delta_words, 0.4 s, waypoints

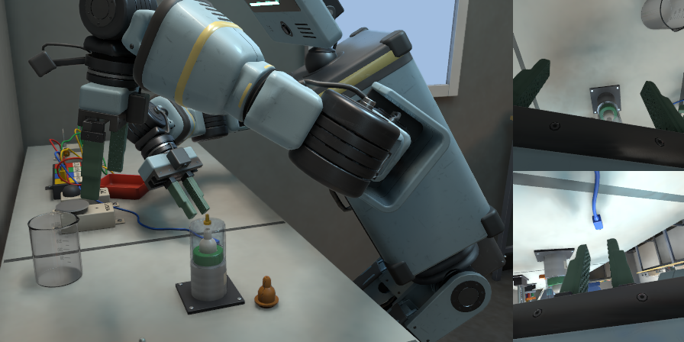R -112 346 907, 55 70 -46, 65 -1 76, 22. L -198 198 640, -17 99 -1, -2 1 100, 110. Base. Camera 1273, 0 29 96, 100 -1 0

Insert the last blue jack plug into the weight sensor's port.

R right 27 down 51 near 20 tipaway 0 L right 0 B500500500
